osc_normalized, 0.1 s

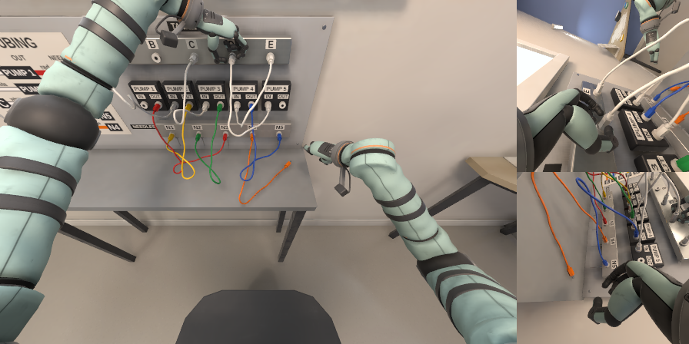R 525 -183 983, 52 -21 -83, 61 77 19, 11, tips 15 23 90, 14 56 92, 5 37 62. L 648 68 1211, 40 -12 -91, -13 97 -18, 13, tips 15 -21 91, 14 -57 92, 6 -38 58. Base. Head 0 43. Camera 140 -1 1368, 64 0 -77, 0 -100 0

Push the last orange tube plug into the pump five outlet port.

[0.000, 0.000, 0.000, 0.000, 0.000, 0.000, 0.71, 0.000, 0.000, 0.000, 0.000, 0.000, 0.000, 0.000, 0.000, 0.000, -0.065, 0.015, 0.037, 0.000, 0.000, 0.000, 0.74, 0.001, -0.019, -0.006, 0.007, 0.017, -0.004, 0.000, 0.005, 0.009, 0.000, 0.000, 0.000, 0.000, 0.000]
